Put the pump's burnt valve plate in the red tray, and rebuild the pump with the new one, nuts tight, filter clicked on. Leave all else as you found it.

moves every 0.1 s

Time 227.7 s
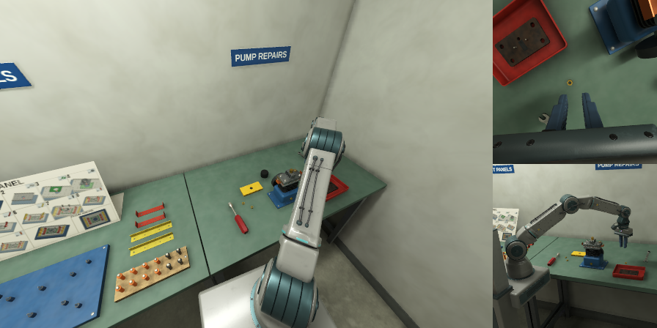C540 R586650432500600499400500490021e555565352 E480541

R509552509501467500500
R506549506500473500500
R503541504500481500500
R500531501500488500500
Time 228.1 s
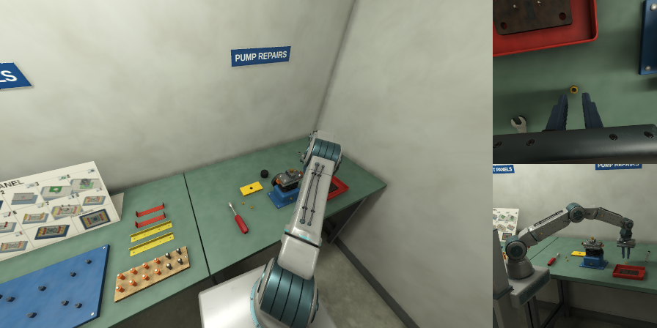C540 R588669434500600499410499457021e560578357 E480541

R500516500501494500500
hold
R500500500
hold
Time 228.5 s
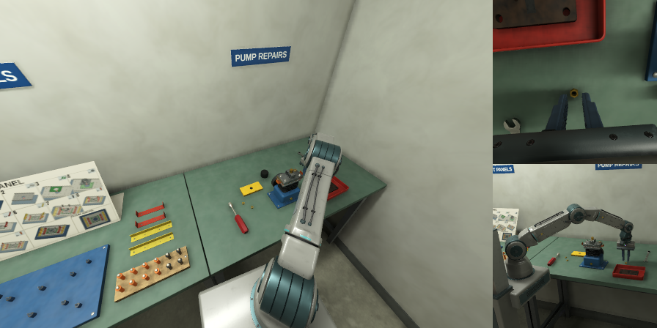C540 R588671434500600500411500454021e561580358 E480541

hold
hold
R501507499500501500500
R502513499
R502516499
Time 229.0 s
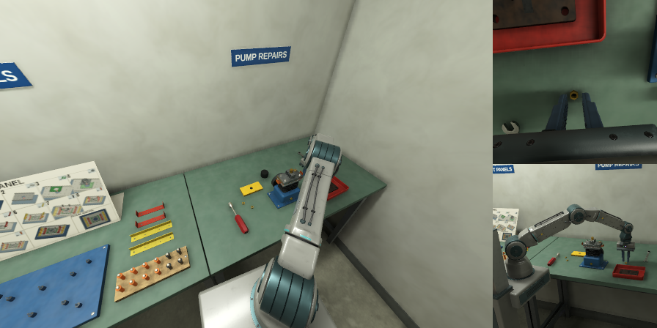C540 R588674434500600500411500455021e561581358 E480541

R501512500
R500506500
R500502500
hold
hold
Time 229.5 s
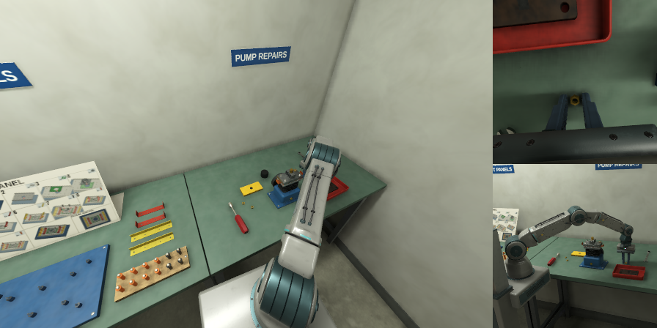C540 R589677434500600500411500455021e561582359 E480541

R500501500500500500479
hold
hold
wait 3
R499488499500496500500
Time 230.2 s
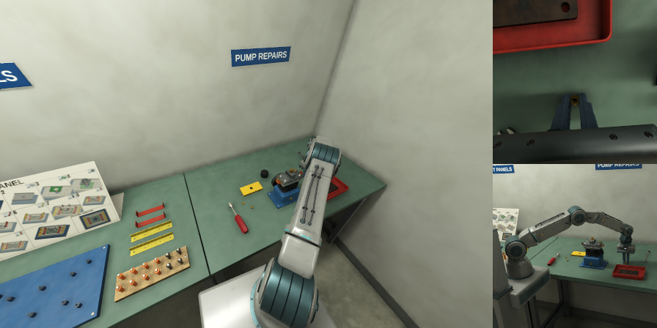C540 R589677434500600500411500455012e561582359 E480541

R499473499500490500500
R498455498500478500500
R495446496499467500500
R491440492499457500500
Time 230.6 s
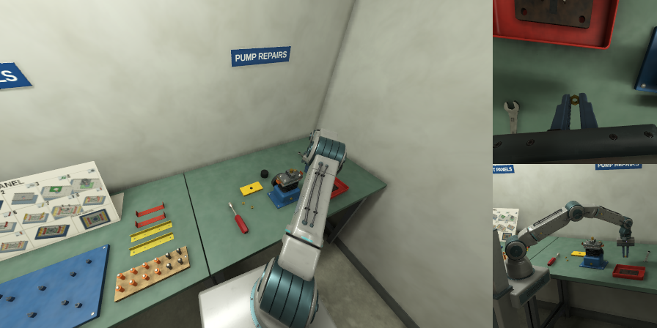C540 R588662433500600500427500432012e561573355 E480541

R487440488500451500500
R483444483500448501500
R478449478499447501500
R472456473499447500500
